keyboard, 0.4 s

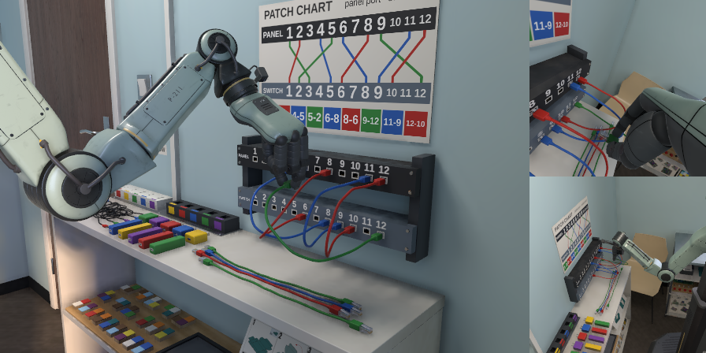R 42 175 822, 13 97 19, 71 4 -70, 2, tips 21 42 148, 22 72 150, 8 54 77, -14 52 68. Base. Camera 411, 0 20 98, 100 0 0

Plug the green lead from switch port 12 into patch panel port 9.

> d34 w19 k1 e2 j3 x1 thumb 0 6 -2 index 1 -6 -2 middle 0 0 -1
